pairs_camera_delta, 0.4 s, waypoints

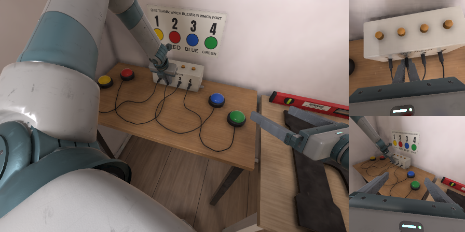R 290 -7 475, -29 -42 86, 96 -12 26, 128. L -33 -198 931, 15 24 96, 94 25 -21, 12. Base. Camera 641, 0 -64 -76

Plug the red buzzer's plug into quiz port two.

R: position x=+0 y=-1 z=+2 rotation rx=-0.2 ry=+0.0 rz=+0.0 | L: position x=+2 y=-4 z=+3 rotation rx=+0.9 ry=+0.2 rz=-0.2 grip=-12 | base forward=+0 left=+0 turn_left=+0.0
